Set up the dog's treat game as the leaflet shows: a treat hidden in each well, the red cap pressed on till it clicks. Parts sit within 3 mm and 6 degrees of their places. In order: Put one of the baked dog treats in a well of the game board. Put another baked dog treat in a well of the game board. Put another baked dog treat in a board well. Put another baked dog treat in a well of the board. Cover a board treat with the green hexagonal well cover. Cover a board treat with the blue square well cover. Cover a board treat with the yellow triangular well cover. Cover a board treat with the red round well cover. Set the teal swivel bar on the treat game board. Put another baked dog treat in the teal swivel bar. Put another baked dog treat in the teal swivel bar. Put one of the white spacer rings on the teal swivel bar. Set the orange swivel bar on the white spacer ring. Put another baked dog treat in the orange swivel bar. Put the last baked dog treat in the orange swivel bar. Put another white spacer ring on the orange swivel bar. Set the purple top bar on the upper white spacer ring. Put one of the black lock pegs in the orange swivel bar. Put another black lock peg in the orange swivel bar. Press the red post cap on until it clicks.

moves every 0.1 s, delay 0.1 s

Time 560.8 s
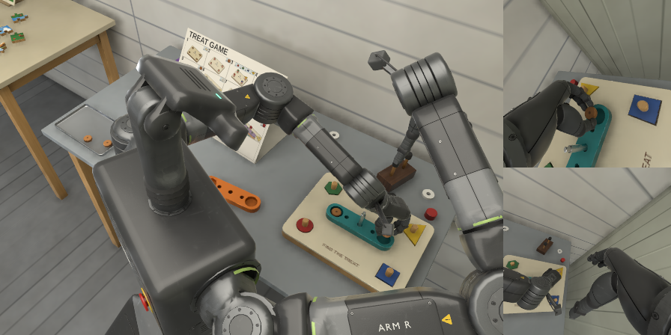C549 R583639383500600500584500554096t515488623i521606624m504606625r487607622l472604602e581622299 L593732395500600500403500475022t515471625i524434625m507435626r490459561l479460555e513659440

L497511499
L498509500
L499505500500500500500
hold
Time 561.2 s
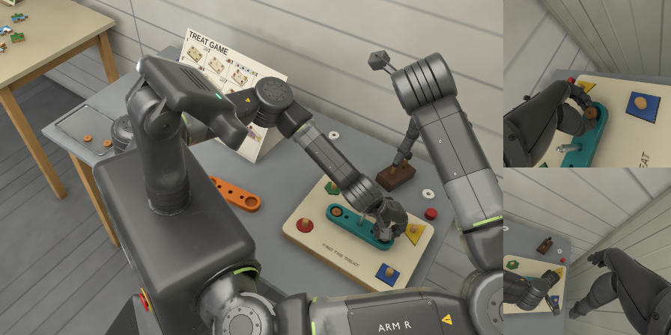C549 R583639383500600500584500554096t515488623i521606624m504606625r487607622l472604602e581622299 L593736394500600500403500475022t515471625i524434625m507435626r490459561l479460555e513662439

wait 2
Lt500497500i499501500m500502500
Lt501500500i500501500m500501500
Lt500501500i500499500m500499500
Lt500502500i500498500m500498500
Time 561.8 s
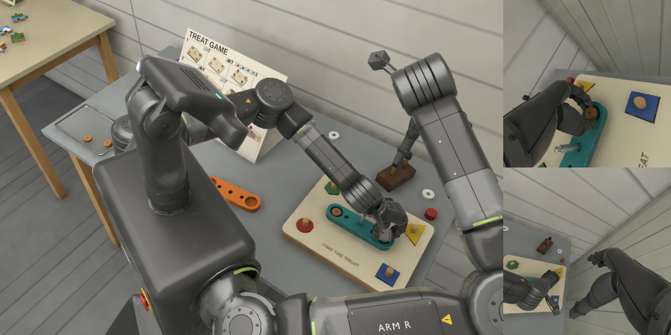C549 R583639383500600500584500554096t515488623i521606624m504606625r487607622l472604602e581622299 L593736394500600500403500475023t515472625i524434625m507435626r490459561l479460555e513663439

Lt500502500i500497500m500497500
Lt500503500i500497500m500497500
Lt500508500i500492500m500492500r500500502l500500501
Lt500509499i500492500m500491499l500501502
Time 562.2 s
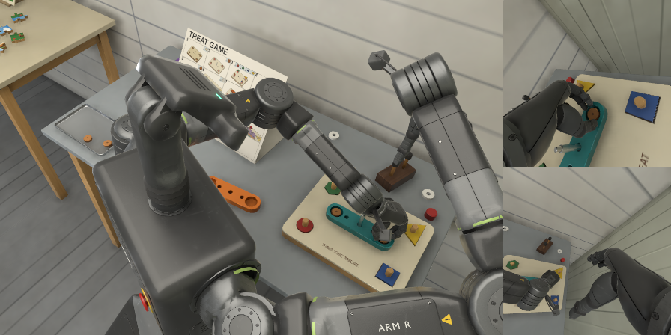C549 R583639383500600500584500554096t515488623i521606624m504606625r487607622l472604602e581622299 L593736394500600500403500475028t515474625i524431625m507432626r490459561l479460555e513663439

Li500494500l500501503
Lt500503500r500500502
Ll500500502
Lr500500502
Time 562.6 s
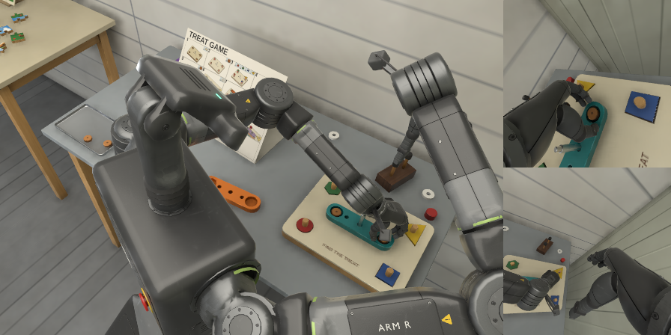C549 R583639383500600500584500554096t515488623i521606624m504606625r487607622l472604602e582622299 L593736394500600500403500475045t515483625i524424626m507423625r490459564l478461558e513663439

Lr500500502
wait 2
L505493502500500498500
L514487504501500497500t500502500i500498500m500498500
L526488507501500494500t500508500i500492500m500492500e506496491
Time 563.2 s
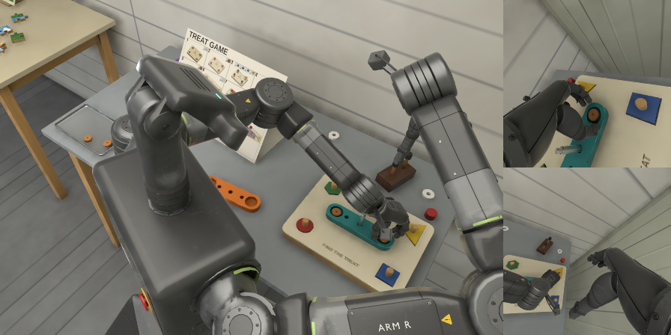C549 R583639383500600500584500554096t515488623i521606624m504606625r487607622l472604602e582622299 L594735395502600500403502475045t515483625i524424626m507423625r490459566l478461559e513662439

L532494508502500492500t500513500i500487500m500487500
L528500508502500493500t500517500i500483500m500484500
L519503505501500495500t500501500i499500500m499500500
L510502504t500501499i500500499m499500500
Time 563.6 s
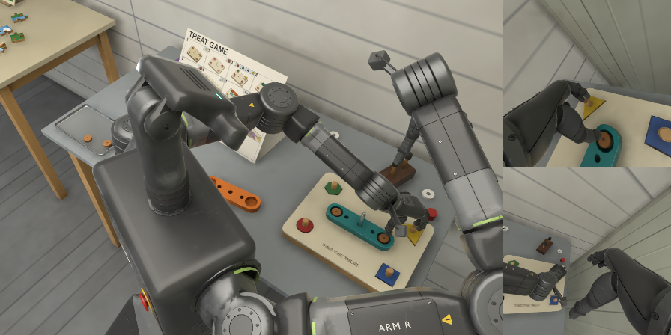C549 R583639383500600500584500554096t515488623i521606624m504606625r487607622l472604602e581622299 L606733398509600503404510475074t515497625i524408626m507408625r490459566l478461559e515662435

Lt500503499i500497499m500497500
L499498501500500499500t500513500i500488500m500487500
L498499500t500516499i500487501m500483500
Lt500512499i500492500
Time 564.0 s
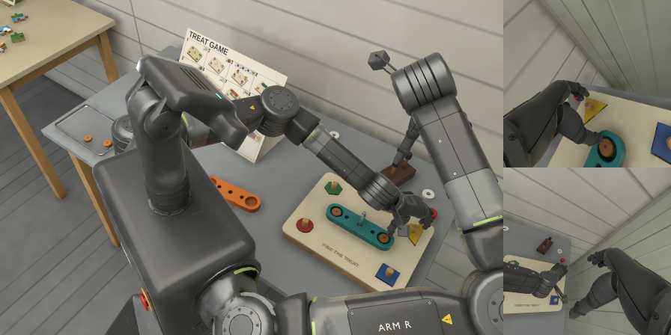C549 R583639383500600500584500554096t515488623i521606624m504606625r487607622l472604602e581622299 L608734398511599503404512475086t515504625i524403625m506403626r490459566l478461559e516664433

Li500493499
hold
hold
hold
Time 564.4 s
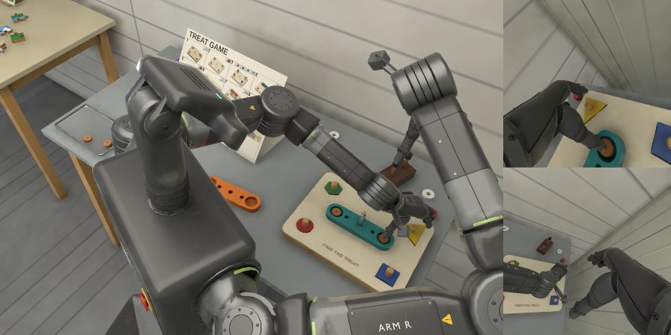C549 R583639383500600500584500554096t515488623i521606624m504606625r487607622l472604602e581622299 L608734398512599503404512475096t515512623i524394624m506394625r490459566l478461559e516664433

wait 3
L499502501
L499505500
L499507500
L499505500
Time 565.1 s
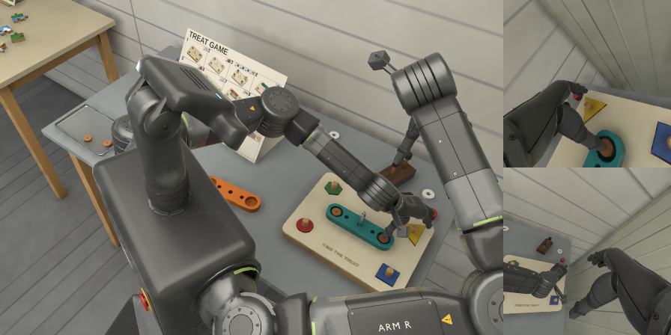C549 R583639383500600500584500554096t515488623i521606624m504606625r487607622l472604602e582622299 L608735398511599503404512475096t515512623i524394624m506394625r490459566l478461559e516665433

L498502500
hold
L497499499
L497499499
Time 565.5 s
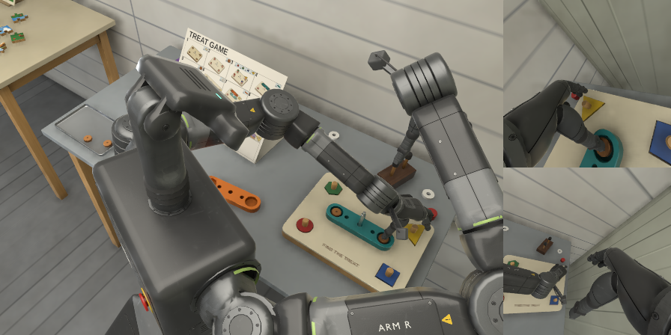C549 R583639383500600500584500554096t515488623i521606624m504606625r487607622l472604602e582622299 L608737398511599503404512475096t515512623i524394624m506394625r490459566l478461559e516666433

L497499499
L498499499
hold
hold
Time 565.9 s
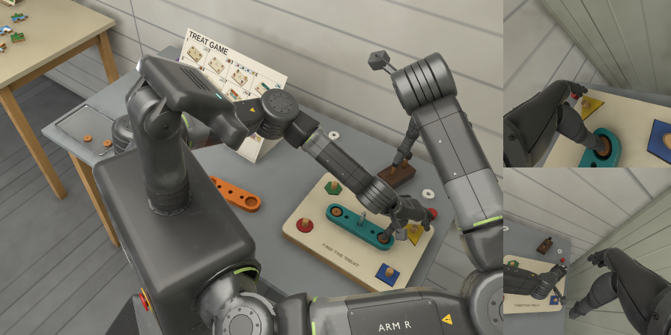C549 R583639383500600500584500554096t515488623i521606624m504606625r487607622l472604602e582622299 L607737397511599503404512475096t515512623i524394624m506394625r490459566l478461559e516666433

L498496500
L498493500
L499487500
L499483500e501488502
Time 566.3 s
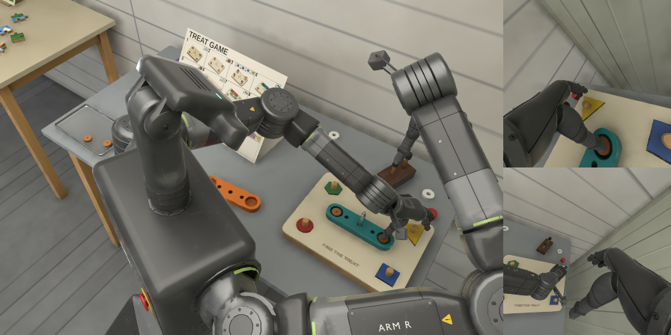C549 R583639383500600500584500554096t515488623i521606624m504606625r487607622l472604602e582622299 L607735397511599503404512475096t515512623i524394624m506394625r490459566l478461559e516665433

L499482500
L498485501
L498490500
hold
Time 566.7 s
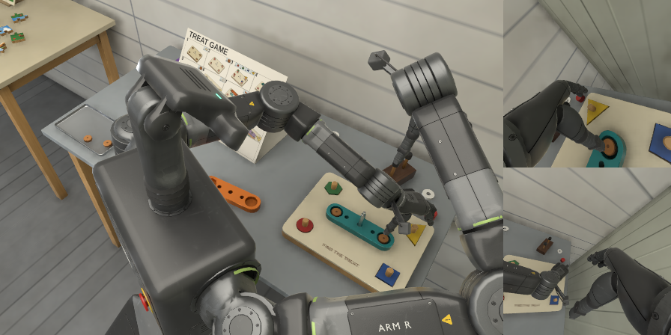C549 R583639383500600500584500554096t515488623i521606624m504606625r487607622l472604602e581622299 L607729397512599503404512475096t515512623i524394624m506394625r490459566l478461559e516661434

hold
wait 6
L494499511500497500500t500492501i500506501m500503500
L488500523499495500500t500486501i500512501m500509500
L481501537499492501500t500484501i500514501m500512500e486497524
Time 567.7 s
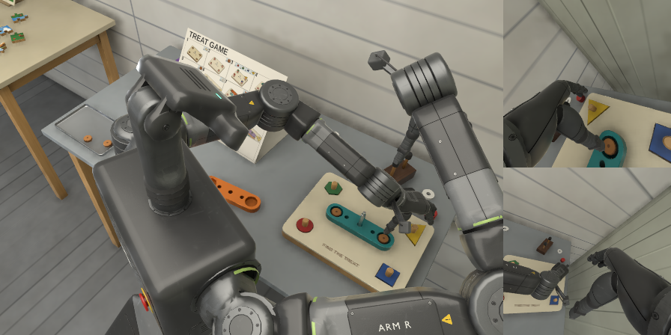C549 R583639383500600500584500554096t515488623i521606624m504606625r487607622l472604602e581622299 L607729398511599503404512474096t515510623i524396625m506394625r490459566l478461559e515661435

L477502544498491501500t500486500i500512500m500512500e482496528
L476501549498489502500t500487500i500512500m500512500
L476502551498489502500t500492500i500511500m500512500
L477502552499489502500t500492500i500505500m500512500
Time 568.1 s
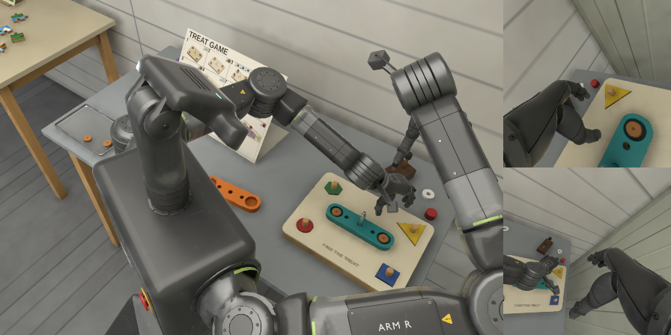C549 R583639383500600500584500554096t515488623i521606624m504606625r487607622l472604602e582622299 L599730415510599502408510462066t515492624i524413625m506409625r490459566l478461559e508659446

L478502553499489502500t500496500i500505500m500505500e477497524
L480501553499489502500i500504500m500505500e478495521
L481501554499490502500t500497500m500502500e479496519
L482502554499490502500t501486498i499507499m500508498r500500498l501500498e477499518
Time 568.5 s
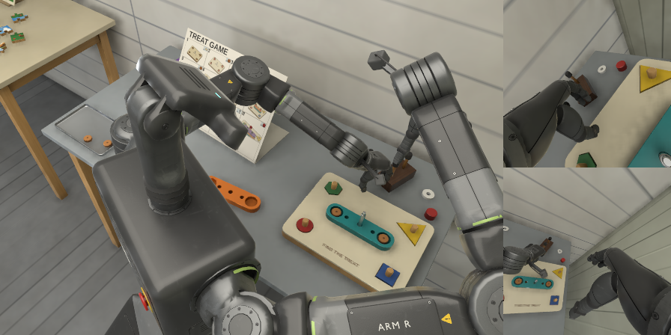C549 R583639383500600500584500554096t515488623i521606624m504606625r487607622l472604602e582622299 L590731436507600502415507448050t515485624i524421626m506419625r490459566l478461559e498659456

L483502554499490501500t500498500i500502500m500502500r500500501l501500500e481500515
L485502554499490501500t500503500i500499500e481500513
L485502555500490502500e485500510
L487501555500490502500e486500508
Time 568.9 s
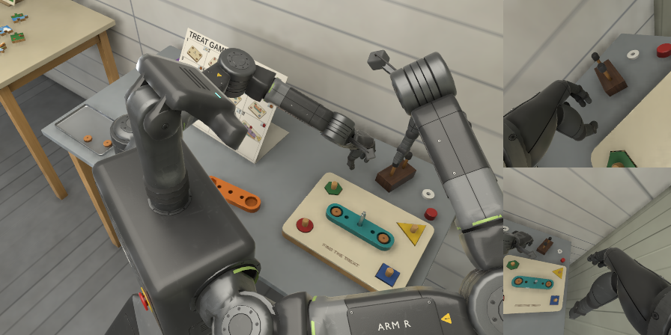C549 R583639383500600500584500554096t515488623i521606624m504606625r487607622l472604602e582622299 L583732458505600501423504436041t515480624i523424625m506423625r491459566l479461559e489658463

L488501556500490502500e489501506
L489501556499490501500e493503504
L490501554499491501500e496503502
L491501553500491501500
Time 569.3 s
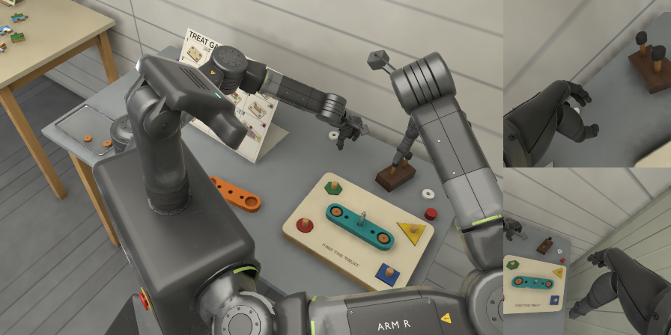C549 R583639383500600500584500554096t515488623i521606624m504606625r487607622l472604602e581622299 L578733480502600500432502426046t515484624i524423625m506423625r490459566l479461559e485659466

L492501548500492501500
L494500538500494501500
L496499527501496501500
L498499513501498500500
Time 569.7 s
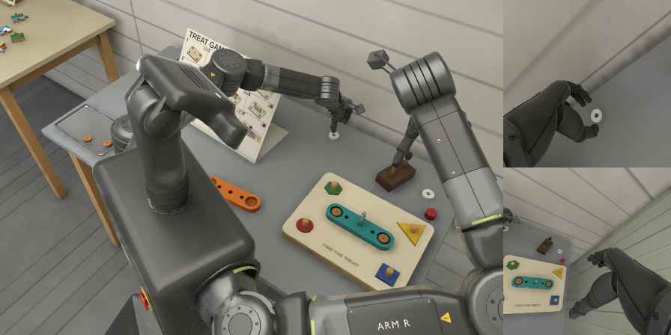C549 R583639383500600500584500554096t515488623i521606624m504606625r487607622l472604602e581622299 L574734500500600499441500419046t515484624i524422625m506423625r490459566l479461559e485661465

L499498504
hold
hold
hold
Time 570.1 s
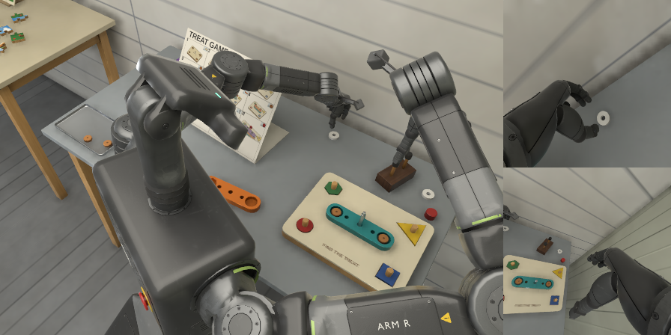C549 R583639383500600500584500554096t515488623i521606624m504606625r487607622l472604602e581622299 L574734503500600500442500418046t515484624i524422625m506423625r490459566l479461559e485662465

hold
hold
L501498498
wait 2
L499499499
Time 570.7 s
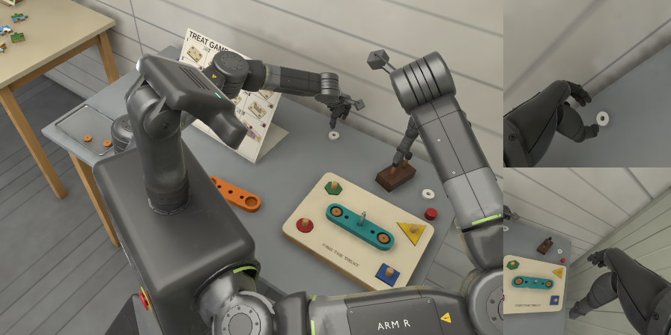C549 R583639383500600500584500554096t515488623i521606624m504606625r487607622l472604602e581622299 L574734503500600500442500418046t515484624i524422625m506423625r490459566l479461559e486662465

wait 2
L499509499
L499520499
L499529499
L499530499
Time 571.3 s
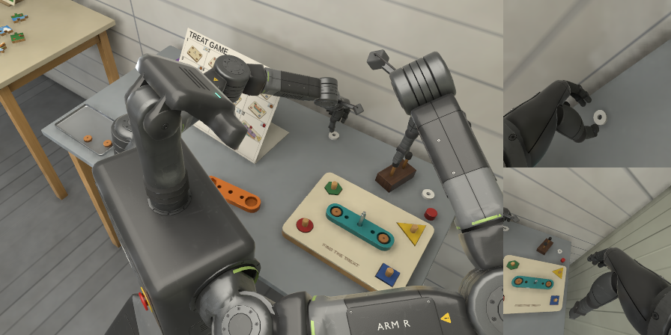C549 R583639383500600500584500554096t515488623i521606624m504606625r487607622l472604602e581622299 L574739503500600500442500418046t515484624i524422625m506423625r490459566l479461559e487664464

L499524498e509513492
L499515499
L500508499
L498507499
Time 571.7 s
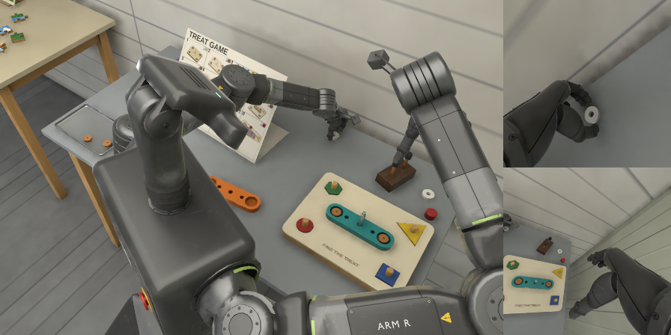C549 R583639383500600500584500554096t515488623i521606624m504606625r487607622l472604602e581622299 L574748503500600500442500418046t515484624i524422625m506423625r490459566l479461559e489669461

L499503499
hold
Lm500499500
hold
Lm501499500
hold
Lm501499500
L499499499t500495500i500505500m500505500
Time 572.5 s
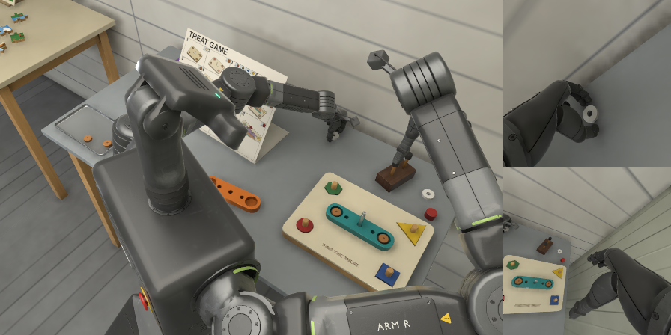C549 R583639383500600500584500554096t515488623i521606624m504606625r487607622l472604602e581622299 L574750503501600500442500418047t515484624i524423625m507422625r490459566l479461559e490671460

Lt500489500i500511500m500511500
Lt500489500i500512500m499512500
Lt500490500i500510500m500507500
Lt500502500m499500500
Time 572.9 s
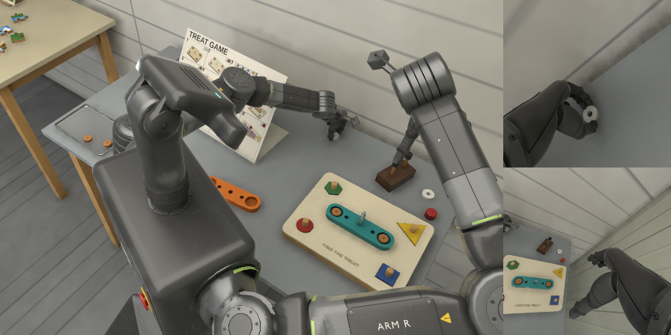C549 R583639383500600500584500554096t515488623i521606624m504606625r487607622l472604602e581622299 L574750503500600500442500418029t515476624i524432626m506432625r490459566l479461559e490671460

Lt500499499i500501499m500502499r500500499
Lt500497499r500500497l500500498
Lt500494499i499501499m500503499
Lt500495500r500500497l500500497
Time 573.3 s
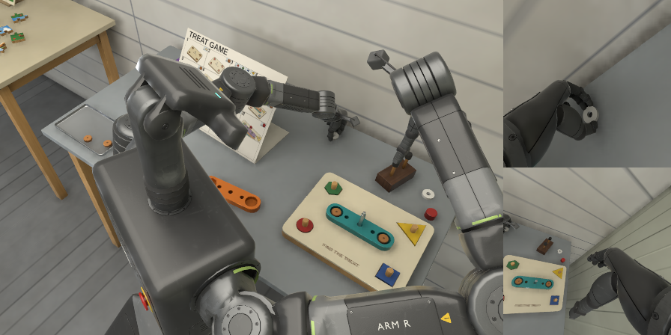C549 R583639383500600500584500554096t515488623i521606624m504606625r487607622l472604602e581622299 L574750503500600500442500418030t515477624i524433625m506432625r491459565l479461558e490671460

Lr499500497
Li500502500l500499498
hold
hold
L499492500
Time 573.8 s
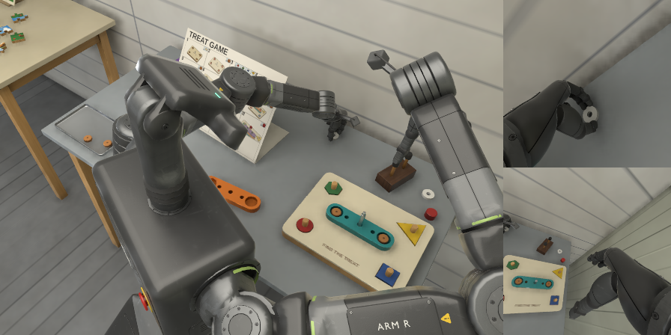C549 R583639383500600500584500554096t515488623i521606624m504606625r487607622l472604602e581622299 L574750503500600500442500418029t515477625i524433625m506432625r490459561l479460555e490671460

L500483497
L503474487500501500500
L506471474500502500500
L509472460500503500500e499480504
